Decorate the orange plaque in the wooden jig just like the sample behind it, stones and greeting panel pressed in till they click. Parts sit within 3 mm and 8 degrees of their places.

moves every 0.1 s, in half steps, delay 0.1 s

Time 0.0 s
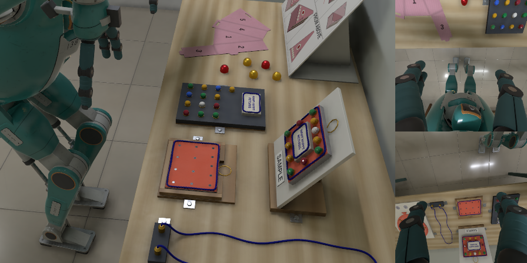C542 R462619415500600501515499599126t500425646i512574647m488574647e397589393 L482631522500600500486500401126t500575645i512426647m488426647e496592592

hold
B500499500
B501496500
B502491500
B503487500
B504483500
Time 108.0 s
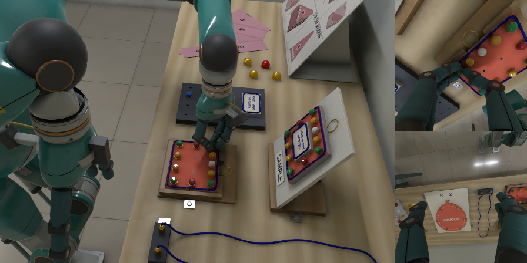C542 R469619340500600501514499599126t500425646i512574647m488574647e404589318 L516675433501600501424501436005t500512646i512491647m488489647e505618506

Lt500504500i500495500m500495500
Lt500505499i500493500m500493500
Li500494500m500493500
Lt500502499i500496500m500494500
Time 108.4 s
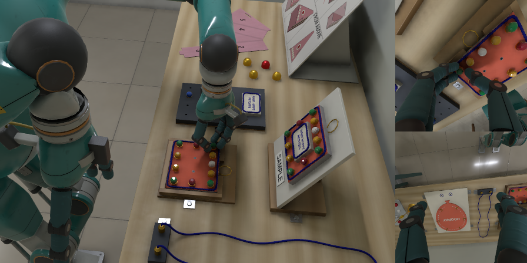C542 R469619340500600501514499599126t500425646i512574647m488574647e404589318 L516675433501600501424501436012t500516646i512487647m488486647e505618506

hold
Lm500501500
L500492500
L500478500
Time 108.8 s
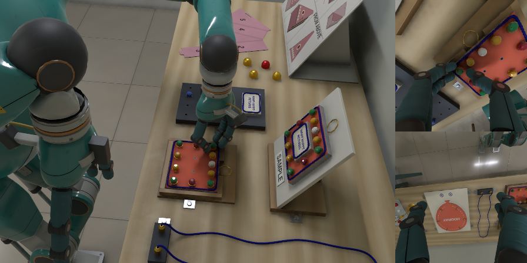C542 R469619340500600501514499599126t500425646i512574647m488574647e404589318 L516675433501600501424501436019t500518645i512483647m488481647e505618506

L509476507495500507500
L527488519486500518500m500501500
L529504523484500520500
L516514514491500511500
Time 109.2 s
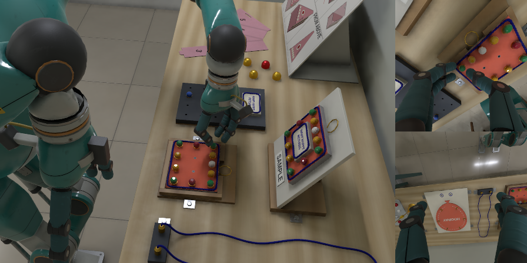C542 R469619340500600501514499599126t500425646i512574647m488574647e404589318 L520671436493600494424491436017t500518645i512483647m488483647e505618512

L502526504
L500540498
L500546500
L502544504
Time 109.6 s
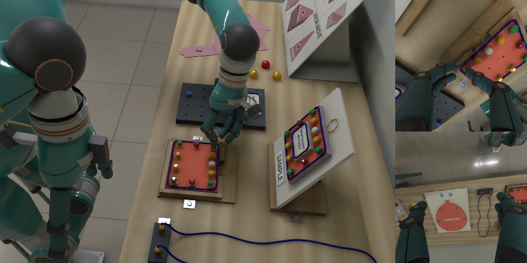C542 R468619340500600501514499599126t500425646i512574647m488574647e404589318 L520674436489599490424486437015t500515643i512483647m488483647e505621513

Lt500504504
Lt500505505
Lt500505506
L504522503511498491500t500518506i500490500m500489500
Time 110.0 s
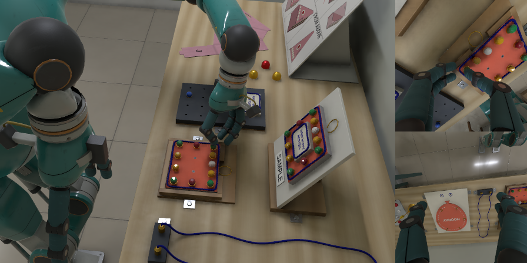C542 R468619340500600501514499599126t500425646i512574647m488574647e404589318 L520674436489599489424485437014t500515642i512483647m488483647e505621513

L504486503520498479500t500529505i500483500m500483500
L505470507521504477500t500531503
L508474517510516485500t500516500
L516490534503526496500t500499498
